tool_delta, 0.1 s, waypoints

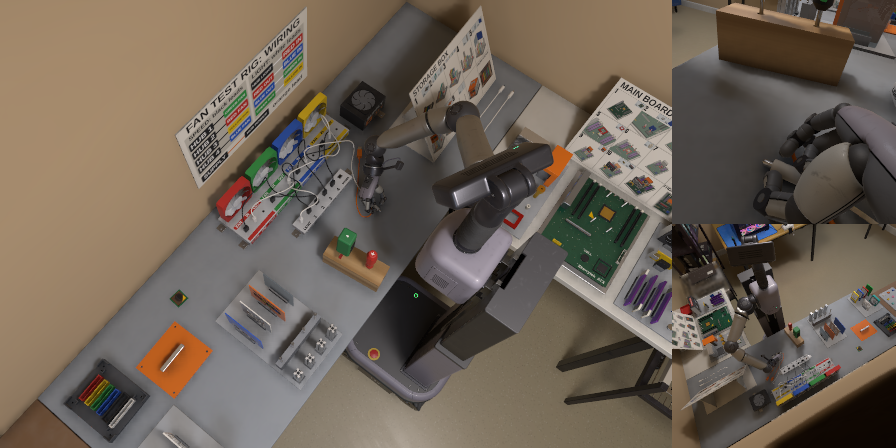R 212 1634 693, 45 79 -42, -68 0 -73, 8, tips 15 25 90, 15 55 92, 5 36 62, -8 34 55. Base. Camera 2443, 4 93 36, 100 -5 0

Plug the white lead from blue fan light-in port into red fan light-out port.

R493500506501500499500t500500500i500499500m500499500r500500500 B500500500
